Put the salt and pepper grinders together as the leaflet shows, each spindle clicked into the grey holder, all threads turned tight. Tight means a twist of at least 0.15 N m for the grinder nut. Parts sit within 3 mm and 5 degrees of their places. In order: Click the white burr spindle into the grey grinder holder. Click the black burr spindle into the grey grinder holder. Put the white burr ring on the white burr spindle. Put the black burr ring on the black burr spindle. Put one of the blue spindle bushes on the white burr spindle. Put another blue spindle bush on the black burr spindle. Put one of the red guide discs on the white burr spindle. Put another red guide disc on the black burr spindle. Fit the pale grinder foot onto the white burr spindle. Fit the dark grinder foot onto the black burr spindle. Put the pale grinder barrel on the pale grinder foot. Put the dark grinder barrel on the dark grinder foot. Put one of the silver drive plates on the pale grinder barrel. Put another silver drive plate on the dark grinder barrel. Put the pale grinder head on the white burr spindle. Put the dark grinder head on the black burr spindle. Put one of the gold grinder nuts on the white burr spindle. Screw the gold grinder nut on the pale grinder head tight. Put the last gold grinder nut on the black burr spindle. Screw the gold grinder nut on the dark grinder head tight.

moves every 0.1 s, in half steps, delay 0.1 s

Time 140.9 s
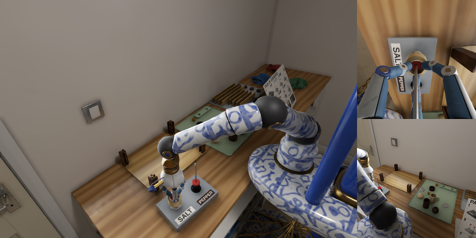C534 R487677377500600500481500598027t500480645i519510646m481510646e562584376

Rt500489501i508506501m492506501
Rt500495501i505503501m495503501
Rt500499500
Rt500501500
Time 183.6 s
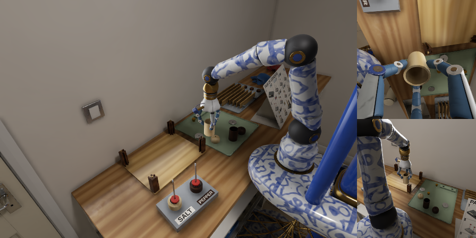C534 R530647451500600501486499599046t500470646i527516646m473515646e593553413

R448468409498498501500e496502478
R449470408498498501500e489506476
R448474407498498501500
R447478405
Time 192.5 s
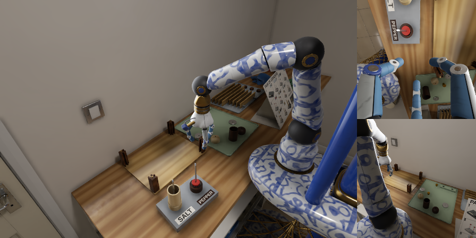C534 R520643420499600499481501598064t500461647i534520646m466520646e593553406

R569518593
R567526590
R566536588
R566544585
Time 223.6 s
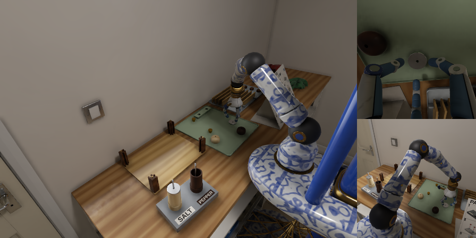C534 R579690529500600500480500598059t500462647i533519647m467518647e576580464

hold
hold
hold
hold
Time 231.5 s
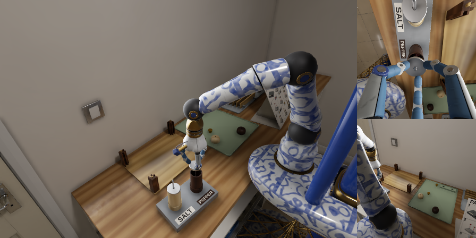C534 R510654397500600499481501598034t500475646i522512646m480516645e584559393

hold
R500520500
R500542500e484512485
R500548500
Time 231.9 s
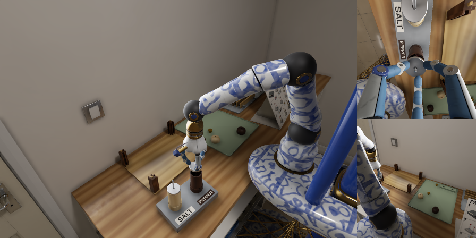C534 R510657397500600499481501598034t500475646i522512646m480516645e583560393

R500540500
R501522502
R501508502
hold
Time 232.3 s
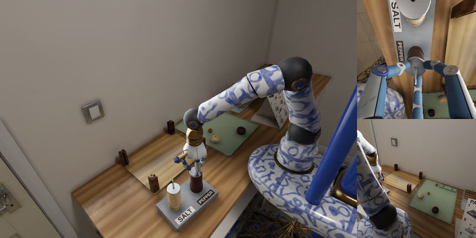C534 R510664397500600499481501598034t500475646i522512646m480516645e580562390

hold
Rt500521489i474486484m523483485
Rt500509495i487493493m511490494
Rt500494500i503502500m495499500
Rt500488501i510506501m489503501
Rt500487501i512508501m487503501
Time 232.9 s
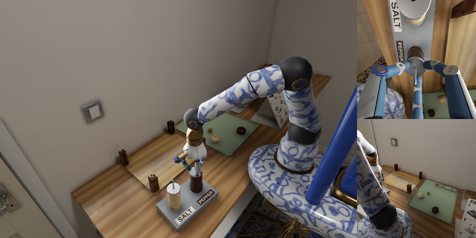C534 R510664397500600499481501598035t500474645i522512645m480515645e580562390

Ri510506501
R500500500t500497500i504502500m496501500
Rm499500500
Rt500501500i499500500
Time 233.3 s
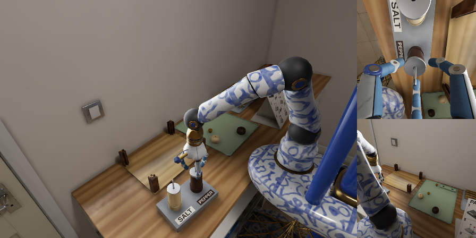C534 R510664397500600499481501598058t500463646i532518646m468518646e580562390

Rt500501500i499500500
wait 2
R502500499t500496500i503502500m497502500
R503502498
R505512496t500497500
R504524499
R503534500
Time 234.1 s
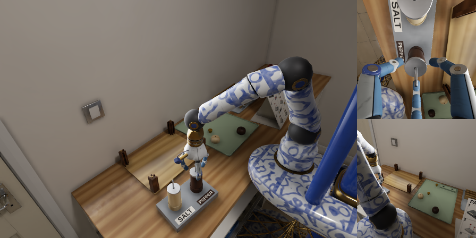C534 R510666396500600499481501598064t500460646i534520646m465520646e579563390

R501540502
R500540500
R500536500
R500520500
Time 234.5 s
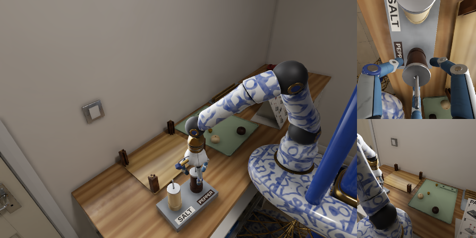C534 R511673396500600499481501598065t500460646i535520646m465520646e576565389

hold
R501500502
hold
Rt500503500i498499500m502499500
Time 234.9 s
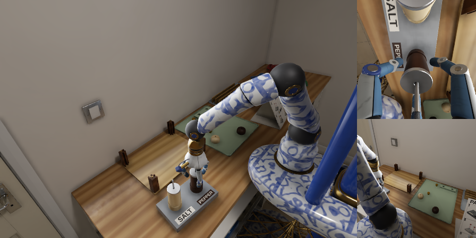C534 R511676397500600499481501598065t500460646i535520646m465520646e575566389

Rt500505500i496497500m504498500
hold
Rt500505500i496497500m504498500
Rt500505500i496498500m504498500
Rt500505500i496498500
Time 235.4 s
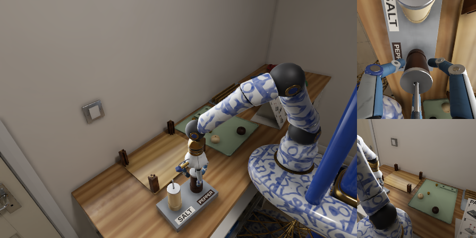C534 R511676397500600499481501598054t500465646i530517646m469518646e575566389

Rt500505500i496498500m503498500
Rt500499500i499499500m503498500
Rt500502499i497498499
Rt500507498i491495497m508495498
Rt500513496i485492494m514492495
Rt500514495i483490493m516491493
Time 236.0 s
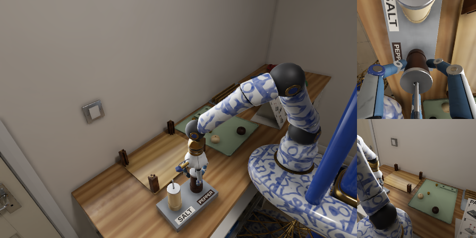C534 R511676397500600499481501598048t500469646i528516646m472516646e575566389

hold
hold
hold
hold
hold
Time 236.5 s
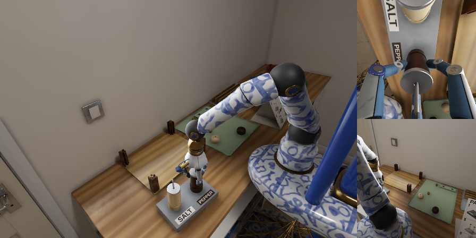C534 R511676397500600499481501598046t500470646i527516646m473516646e575566389

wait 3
R499500498
hold
R499498498
R499498498
hold
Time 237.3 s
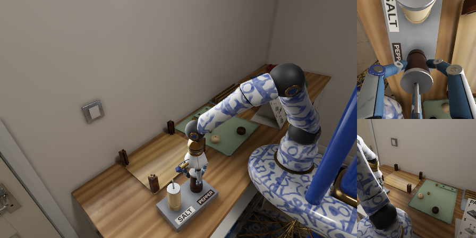C534 R510676396500600499481501598046t500470646i527516646m473516646e575566388

R499500498
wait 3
Rt500506498i492495497m508496497
Rt500501500i499500500m501500500
Rt500499500i501500500m499500500
Rt500498500i501501500m499501500
Rt500498500i502501500m498501500
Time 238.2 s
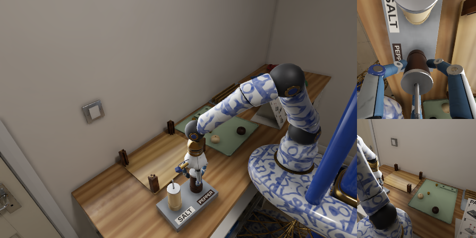C534 R510676396500600499481501598050t500468646i529517646m471517646e575566388

Rt500498500i502501500m498501500
Rt500494500i505503500m495503500
Ri504502500m497502500
Rm497502500
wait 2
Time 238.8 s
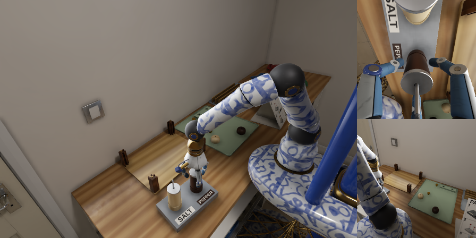C534 R510676396500600499481501598062t500462646i534519646m466520646e575566388

hold
R500462500t500497500i502501500m498501500
R501424502
R512402513
R526406528
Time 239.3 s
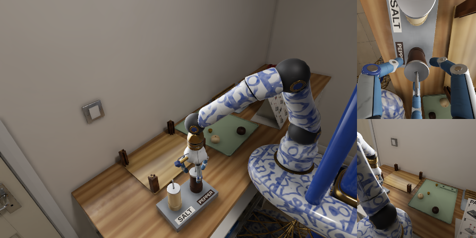C534 R511663397499600499481501598066t500459646i535520646m465520646e581561391

R547428550
R565456571
R574480582
R576494588
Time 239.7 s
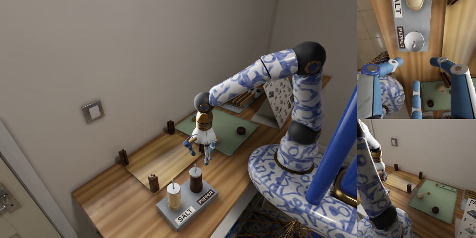C534 R521653408499600499481501598066t500459646i535520646m465520646e591555399

R569506593
R560516597
R551524602
R542532603e488502507
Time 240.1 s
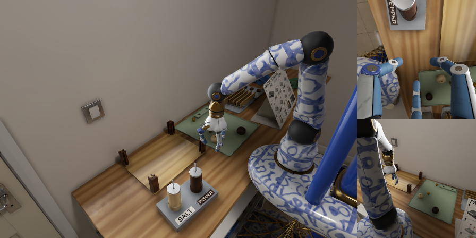C534 R535656430499600499481501598066t500459646i535520646m465520646e602551411

R532538606
R523542605
R516548605503500498500
R512550603
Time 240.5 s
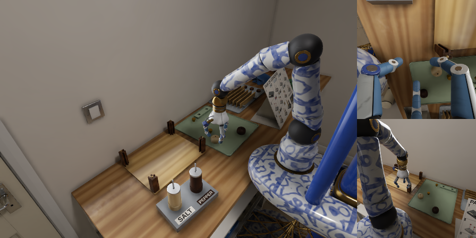C534 R540663449499600499481501598066t500459646i535520646m465520646e595552411

R511554602
R510556600
R508560598
R508564591
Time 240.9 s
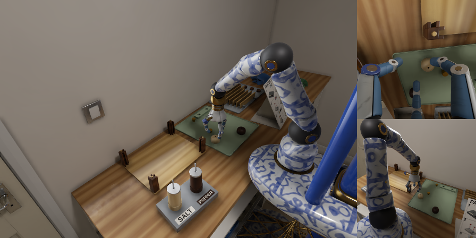C534 R542676473500600499481501598066t500459646i535520646m465520646e575562421

R505562571
R503554548
R501532522
R500512507
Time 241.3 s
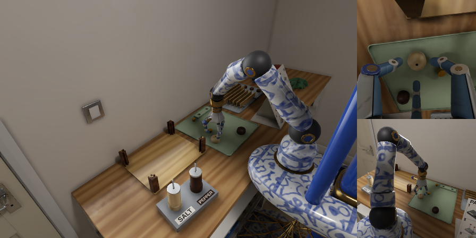C534 R543687484500600500481500598066t500459646i535520646m465520646e567569430

hold
hold
hold
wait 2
R502518499
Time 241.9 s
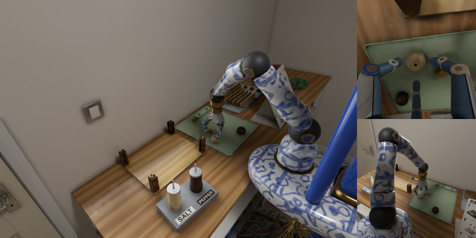C534 R543687484500600500481500598066t500459646i535520646m465520646e567569430

R503536498e480520507
R502542499
R502536499
R500530500
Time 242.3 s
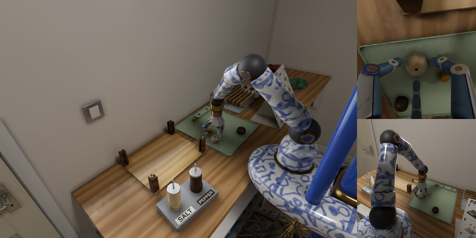C534 R543694484500600500481500598066t500459646i535520646m465520646e563573433

R502528499
R500516500
hold
R500500500
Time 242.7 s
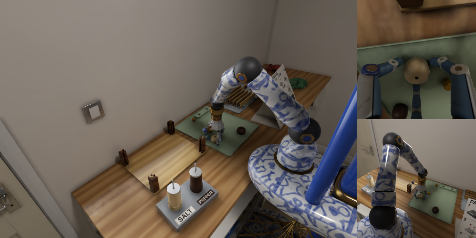C534 R543698484500600500481500598066t500459646i535520646m465520646e562575434

hold
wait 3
R500498500t500504500i496498500m504498500
R500496500
Rt500504500i496498500
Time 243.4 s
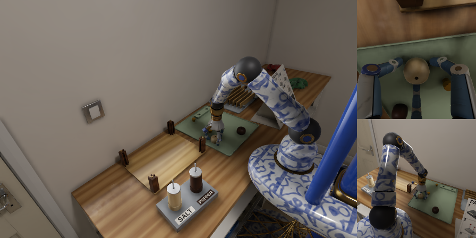C534 R543698484500600500481500598061t500461646i533519646m467519646e562575434

Rt500504500i496498500m504498500
Rt500504500i496498500m504498500
Rt500504500i496498500m504498500
Rt500504500i496498500m503498500
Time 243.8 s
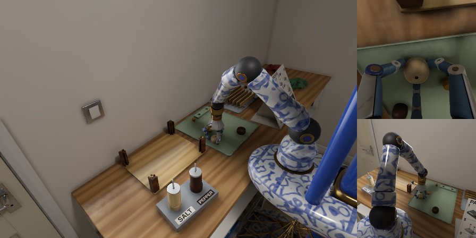C534 R543698484500600500481500598052t500466646i529517646m471517646e562575434

Rt500504500i496498500m503498500
Rt500499500i501500500m503498500
Rt500502499i497498499m503498499
Rt500507498i490494497m509494497
Rt500514496i484491494m514492494
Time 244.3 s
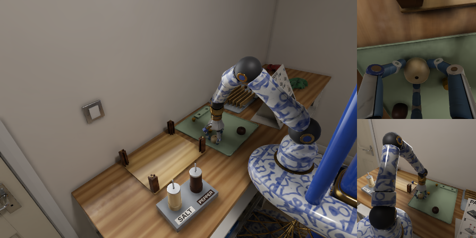C534 R543698484500600500481500598049t500467646i528516646m473516646e562574434

Rt500514496i483490493m516491494
hold
hold
R500470500
R499438498i484491494
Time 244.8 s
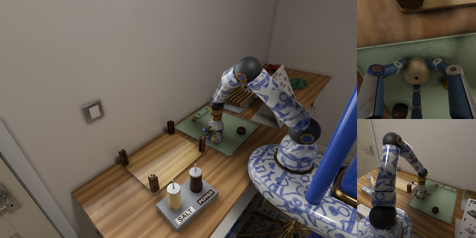C534 R543698484500600500481500598046t500468646i527515646m473516646e563573433

R493410488
R485400476
R476402458
R469412441
